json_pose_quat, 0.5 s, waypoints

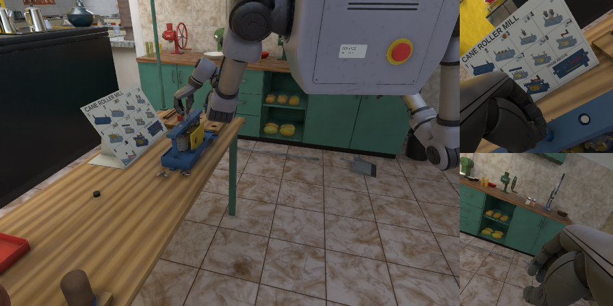R 458 -329 321, 37 14 -92, 87 -41 29, 14, tips 15 32 124, 22 61 125, 5 61 125, -11 40 66, -27 38 60. L 544 470 204, 0 -4 -100, -13 -99 4, 0, tips 15 -42 123, 21 -51 123, 5 -62 127, -11 -53 122, -30 -54 109. Base. Camera -647 264 645, 88 1 -48, 1 -100 1
{"right": {"position": [0.458, -0.329, 0.321], "rotation": [0.045, 0.815, 0.542, 0.200], "gripper": 0.014, "thumb": [0.015, 0.032, 0.124], "index": [0.022, 0.061, 0.125], "middle": [0.005, 0.061, 0.125], "ring": [-0.011, 0.040, 0.066], "little": [-0.027, 0.038, 0.060]}, "left": {"position": [0.544, 0.470, 0.204], "rotation": [0.022, 0.998, -0.064, 0.000], "gripper": 0.000, "thumb": [0.015, -0.042, 0.123], "index": [0.021, -0.051, 0.123], "middle": [0.005, -0.062, 0.127], "ring": [-0.011, -0.053, 0.122], "little": [-0.030, -0.054, 0.109]}, "base": [0.000, 0.000, 0.000]}

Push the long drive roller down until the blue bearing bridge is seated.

{"right": {"position": [0.458, -0.328, 0.321], "little": [-0.027, 0.038, 0.059]}, "left": {"position": [0.542, 0.470, 0.212], "rotation": [-0.004, 0.998, -0.062, 0.007], "thumb": [0.020, -0.069, 0.110], "index": [0.020, -0.040, 0.118], "middle": [0.005, -0.045, 0.118], "ring": [-0.011, -0.052, 0.122], "little": [-0.030, -0.053, 0.109]}}
